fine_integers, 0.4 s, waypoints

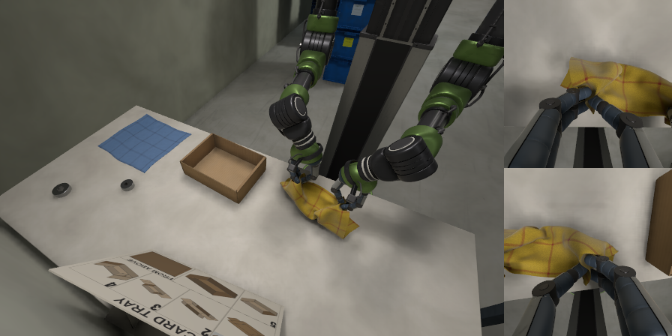R 507 -61 115, 0 0 -100, 0 -100 0, 0, tips 0 -9 146, 12 4 148, -12 4 147. L 519 86 117, 1 0 -100, 0 -100 0, 0, tips 0 8 147, 12 -4 147, -12 -4 148. Base. Camera 968 72 693, -54 -37 -76, -55 83 -2
50711,-6097,11540,31370,-7,-14,0,0,-902,14637,1151,351,14793,-1151,392,14744,51949,8631,11662,31391,-33,125,0,0,841,14660,1152,-377,14749,-1152,-434,14794,0,0,0

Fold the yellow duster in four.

51006,-6059,12249,31364,-14,-31,11,0,773,13849,1151,-976,14090,-1152,-905,14149,52050,8637,12289,31395,-30,86,0,0,-696,13914,1151,823,14194,-1152,921,14123,-1,-48,1
